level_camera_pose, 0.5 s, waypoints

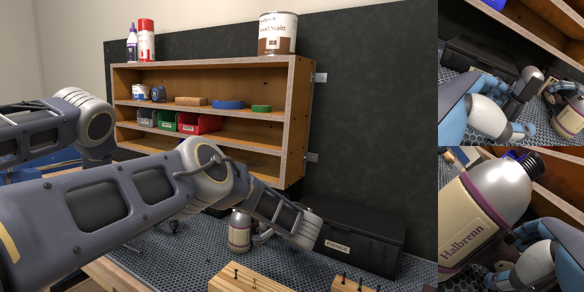R 120 393 713, -17 82 55, -25 -57 78, 54, tips 13 6 105, 18 73 106, 3 73 105, -10 73 102. L -119 369 722, 91 18 -36, -37 0 -93, 42, tips 13 -12 105, 18 -66 105, 3 -67 105, -10 -69 102. Camera 439, 1 22 98, 100 -3 0
R530598428483582555475443578054t500500500i500500500m500500500r500500500 L470592431591518464463500407042t500500500i500500500m500500500r500500500

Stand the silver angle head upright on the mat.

R530598428483582555475443578042t500505500i500493500m500493500r500497500 L470592431592518464463500407027t500493500i500509500m500509500r500509500
